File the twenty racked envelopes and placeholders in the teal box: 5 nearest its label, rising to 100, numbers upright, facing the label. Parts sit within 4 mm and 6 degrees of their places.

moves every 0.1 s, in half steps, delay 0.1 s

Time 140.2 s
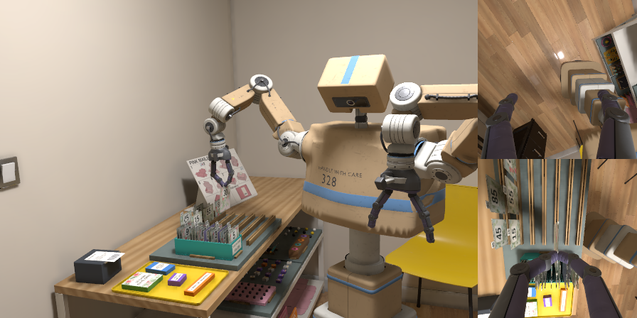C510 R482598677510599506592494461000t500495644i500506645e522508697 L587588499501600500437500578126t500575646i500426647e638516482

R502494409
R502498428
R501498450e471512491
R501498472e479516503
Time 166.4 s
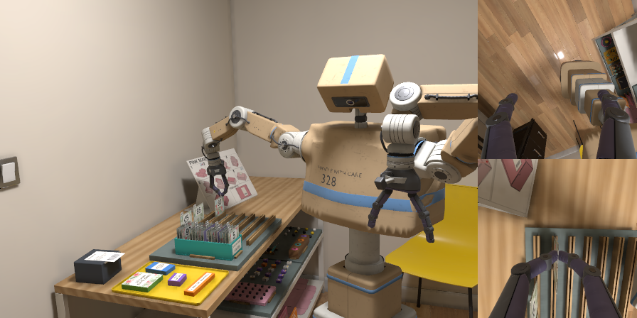C510 R476627755514598513591492460000t500495645i500506646e505537706 L587588499501600500437500578126t500575646i500426647e638516482

R498410474
R492418440499500501500
R485440411496500501500
R483460394494500503500
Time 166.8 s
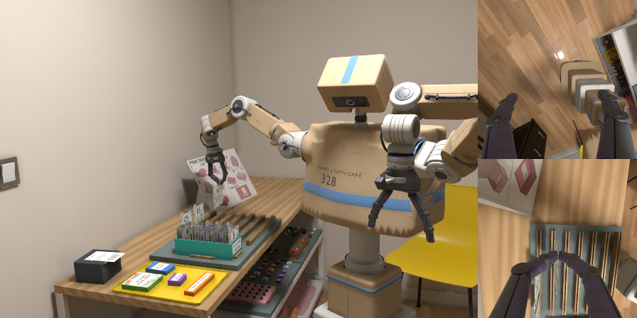C510 R474611750513598513591493460000t500495645i500506646e507525701 L587588499500600500437500578126t500575646i500426647e638516482

R483474389493500501500
R482478387493500501500
R480476386
R482476384493500501500
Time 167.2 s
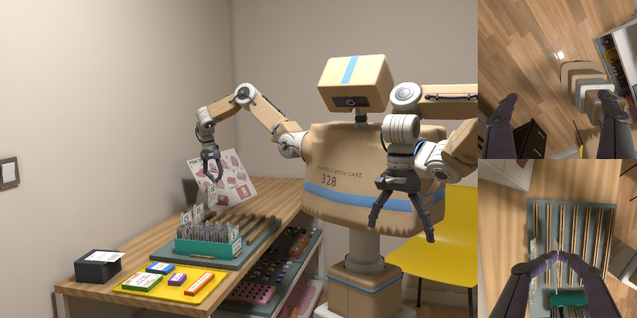C510 R470605728512599510592493460000t500495645i500506646e511515696 L587588499501600500437500578126t500575646i500426647e638516482

R482476384493500501500
R482478384491502502500
R483480386
R482484384494500503500
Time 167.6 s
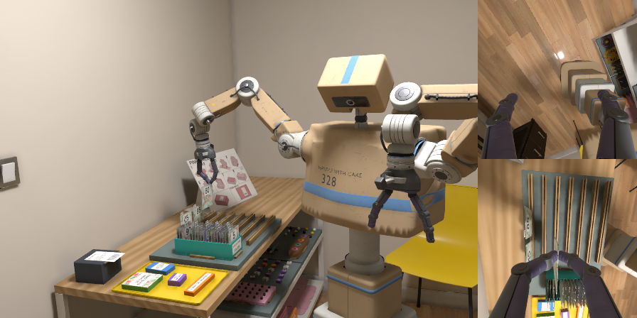C510 R465600704511599507592493461000t500495645i500506646e511510691 L587588499501600500437500578126t500575646i500426647e638516482

R483490394494500503500
R486494413
R491498436
R495498462
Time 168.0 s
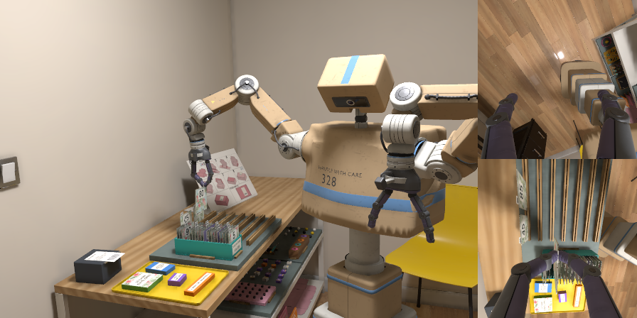C510 R461598683509599505592493461000t500495645i500506646e508508686 L587588499501600500437500578126t500575646i500426647e638516482

R498498480
R500496492
R502496496
hold
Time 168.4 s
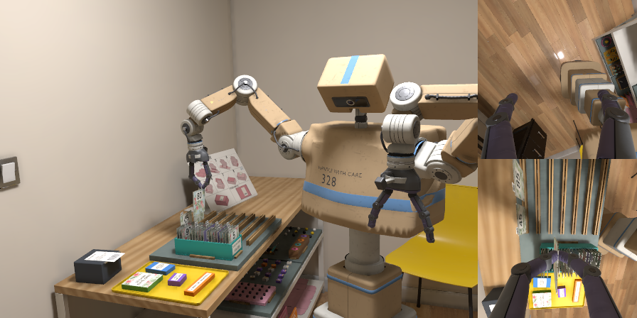C510 R460598677509599504592493460000t500495645i500506646e507508684 L587588499500600500437500578126t500575646i500426647e638516482

hold
hold
R497506484492500500500
R489518467484500501500
R483534454486500502500
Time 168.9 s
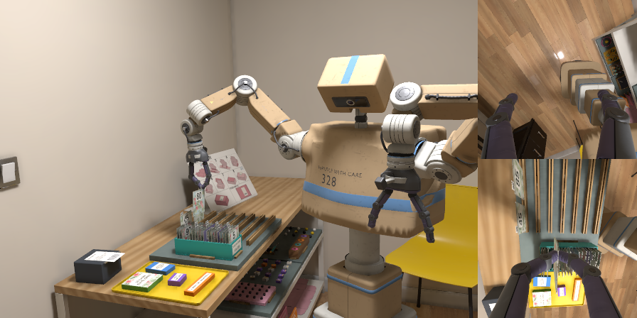C510 R459599676509600502592492461000t500495645i500506646e506509685 L587588499500600500437500578126t500575646i500426647e638516482

R483548451490500504500
R486556461
R494552476
R499542490
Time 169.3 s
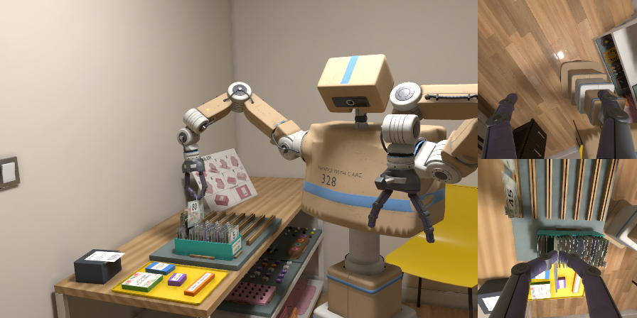C510 R455608667508599494592490461000t500495645i500506646e500516686 L587588499500600500437500578126t500575646i500426647e638516482

R503526497
R504516502503500500500
R504508502509500498500
R499502493514500495500
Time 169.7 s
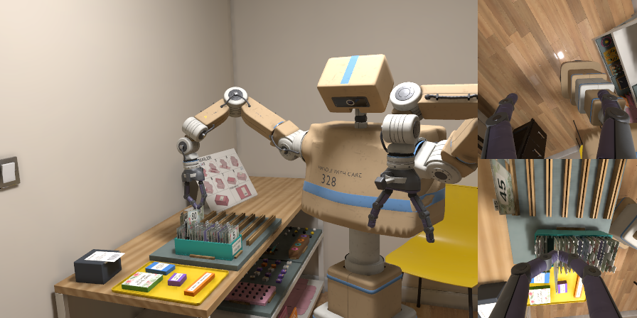C510 R455616665508600495592490461000t500495645i500506646e497519686 L587588499500600500437500578126t500575646i500426647e638516482

R495504483519500494500
R494516478519500494500
R495528480516500494500
R499540487
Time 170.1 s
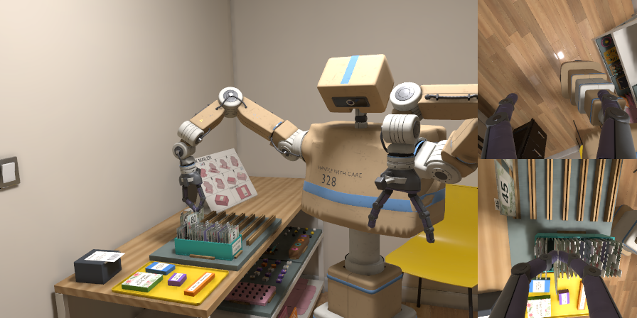C510 R454618663513599507591491460000t500495645i500506646e491519676 L587588499500600500437500578126t500575646i500426647e638516482

R502544496
R503536500
R503522500
R503510500
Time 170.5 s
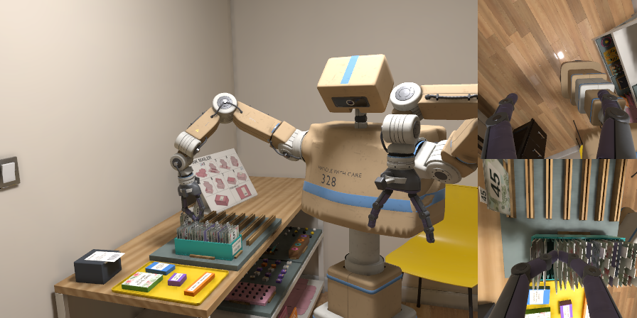C510 R453627662515598510591490460000t500495645i500506646e487524671 L587588499500600500437500578126t500575646i500426647e638516482

hold
hold
hold
hold
R503496500t500518490i500472482
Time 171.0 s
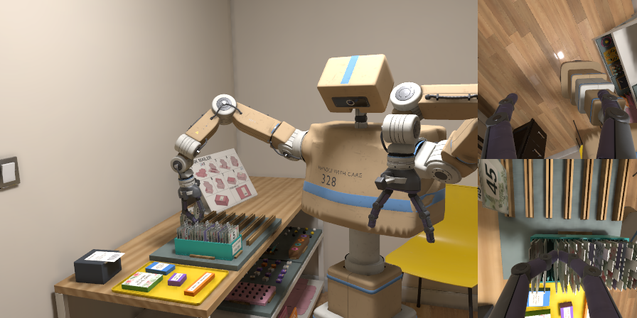C510 R453628662515598510591491460000t500495645i500506646e486525671 L587588499500600500437500578126t500575646i500426647e638516482

R503494500t500506497i500490495
R503486500t500499500i500501500
R501476501t500497500i500503500
R495458512t500495500i500504500
R486446529503500500500t500492500i500507500
